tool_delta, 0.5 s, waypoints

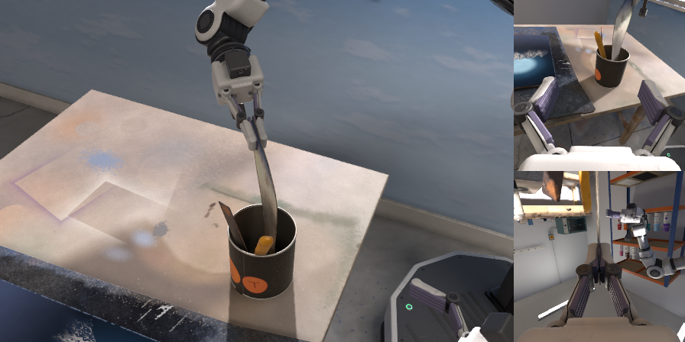R -1 448 568, 26 30 -92, 96 -4 26, 0. L 146 506 312, -71 14 69, 69 -6 72, 96. Camera 698, 0 67 74, 100 0 0

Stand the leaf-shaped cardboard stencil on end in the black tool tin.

R537500512500500500499 L500500500500500500500
